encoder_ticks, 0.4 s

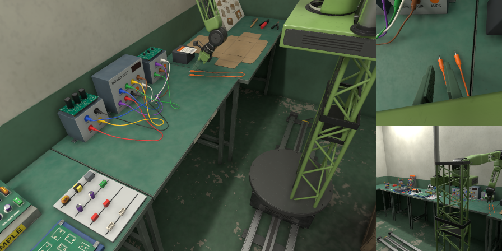R joints 14 78 129 -22 -60 -17, 692 -79 53, 55 20 -81, 33 -94 0, 22. Torso joints 979. Base. Camera 48 1131 790, 38 -65 -65, -88 -47 -5
2210,2934,3520,1797,1364,1856,22,979,0,0,2048

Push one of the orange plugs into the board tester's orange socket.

2208,2957,3488,1789,1374,1855,22,979,0,0,2048
